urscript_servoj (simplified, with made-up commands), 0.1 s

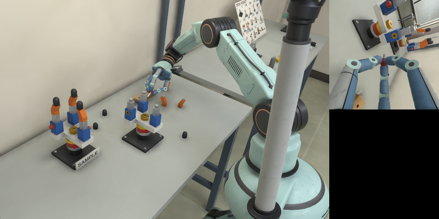R joints 27 56 67 49 101 -89, 492 -70 931, -18 89 -41, 76 39 51, 8, tips 0 -13 145, 9 6 144, -10 6 145. Torso joints 253. Base. Camera -138 848 1609, 43 -70 -57, -81 -58 11
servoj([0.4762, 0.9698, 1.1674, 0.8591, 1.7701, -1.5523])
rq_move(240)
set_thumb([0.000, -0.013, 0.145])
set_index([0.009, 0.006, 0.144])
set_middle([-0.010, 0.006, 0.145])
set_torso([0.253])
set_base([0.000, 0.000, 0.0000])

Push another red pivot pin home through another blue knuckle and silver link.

servoj([0.5174, 0.9945, 1.3887, 1.0849, 1.8247, -1.8099])
rq_move(255)
set_thumb([0.000, -0.002, 0.139])
set_index([-0.005, -0.003, 0.135])
set_middle([0.004, -0.002, 0.136])
